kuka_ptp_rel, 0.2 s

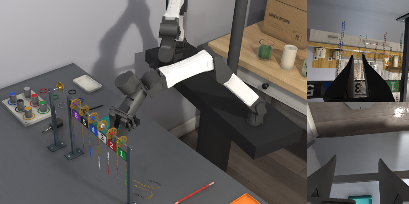R joints 51 27 76 75 91 51, 270 8 953, 4 1 -100, 0 100 1, 75. L joints 6 45 57 21 118 29, 696 294 987, 78 40 -49, -53 83 -18, 15. Camera 1196 1385 1982, -42 -71 -57, -87 50 3

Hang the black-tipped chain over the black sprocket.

L: PTP_REL {A1 -2.18, A2 2.94, A3 -5.52, A4 14.35, A5 3.97, A6 8.00}
